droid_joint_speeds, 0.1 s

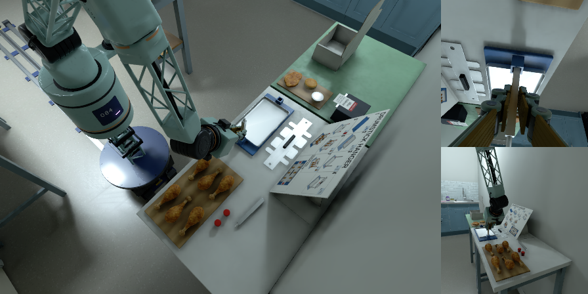R joints -3 45 119 76 47 -157, 693 270 121, -1 71 -71, -100 -1 1, 13. Torso joints 224. Base. Camera 982 -157 956, -32 35 -88, 74 67 -1

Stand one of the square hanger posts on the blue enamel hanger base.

[0.00, 0.03, 0.01, 0.03, -0.01, -0.05, 1.00, 0.000, 0.000, 0.000, 0.00]
